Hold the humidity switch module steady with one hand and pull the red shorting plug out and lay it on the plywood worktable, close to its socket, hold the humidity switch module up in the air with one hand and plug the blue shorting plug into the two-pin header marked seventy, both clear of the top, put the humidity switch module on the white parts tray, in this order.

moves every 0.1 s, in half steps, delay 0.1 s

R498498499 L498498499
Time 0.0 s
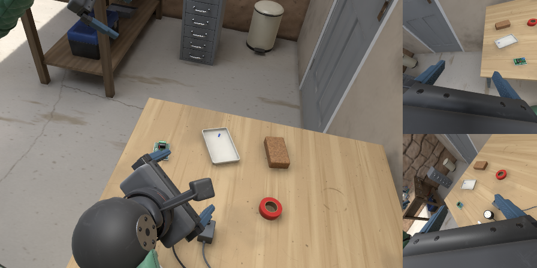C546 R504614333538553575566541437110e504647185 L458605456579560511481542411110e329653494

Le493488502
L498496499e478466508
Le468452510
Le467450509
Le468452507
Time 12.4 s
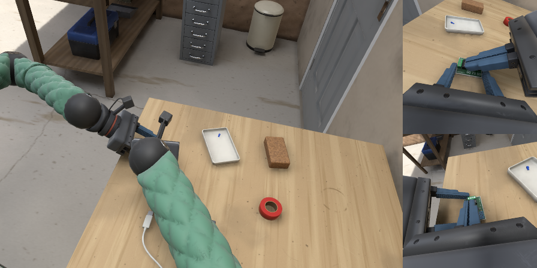C546 R487666399503565576600500496002e528613241 L486669397584554496496500400059e355674484

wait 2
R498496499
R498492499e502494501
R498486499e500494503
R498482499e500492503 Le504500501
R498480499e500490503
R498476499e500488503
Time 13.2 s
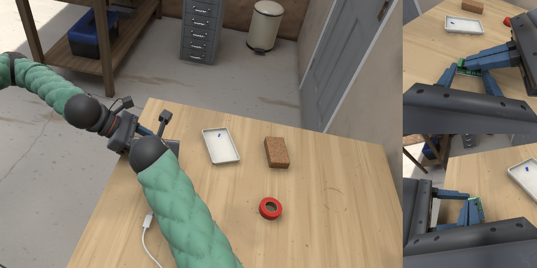C546 R487664400503565576600500496002e528611241 L486669397584554496496500400059e355674484

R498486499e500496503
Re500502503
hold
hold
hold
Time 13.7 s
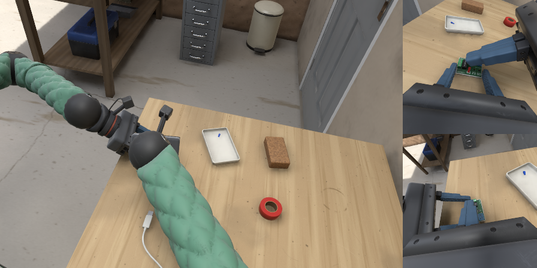C546 R487661400503565576600500496000e528610241 L486669397584554496496500400059e355674484

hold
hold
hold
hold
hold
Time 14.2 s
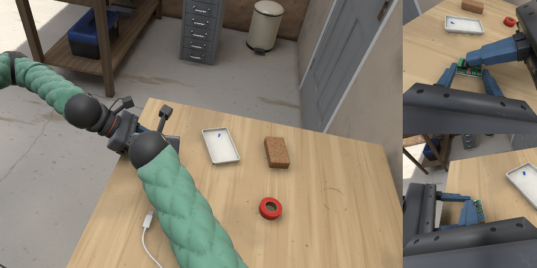C546 R487661400503565576600500496000e528609241 L486669397584554496496500400059e355674484

hold
R498498499498504506510
R501498498493510512500
R501500498489514517500
R501500498488516521500
R500500500485518524500e503492518
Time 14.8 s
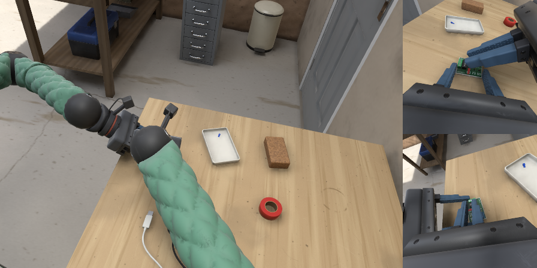C546 R488662400502570572599510488010e528609242 L486669398584554496496500400059e355674484

R501500498484518526500
R498500499484520523500
R500502497484522523500e500488528
R498502499484522523500
R498500499482522522500
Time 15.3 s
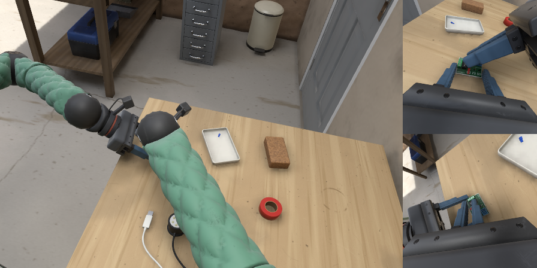C546 R488663400498580560590528466010e529605247 L486669398584554496496500400059e355674484

R498500499481524520500
R497500497482526519500
R494500498482524519500
R494500498482524519500
R494500498483526517500
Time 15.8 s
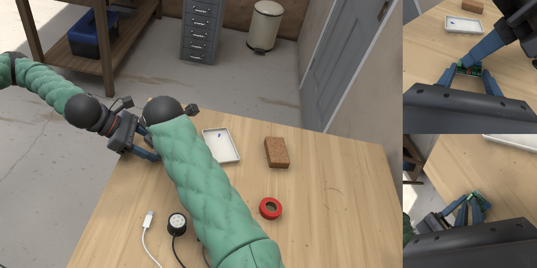C546 R487663400494588547573536442010e529603254 L486669398584554496496500400059e355674484

R494498498482528516500
R494498495480526515500
R494498495480526515500e498486530
R494498495480526515500
R494498495480528515500
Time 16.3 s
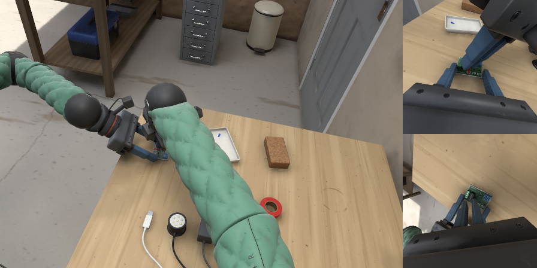C546 R486664400490594532550533419010e528599261 L486669398584554496496500400059e355674484

R494500495480528512500
R493498496480528509500
R493498496480528509500
R494498495480528509500
R494498495479528506500
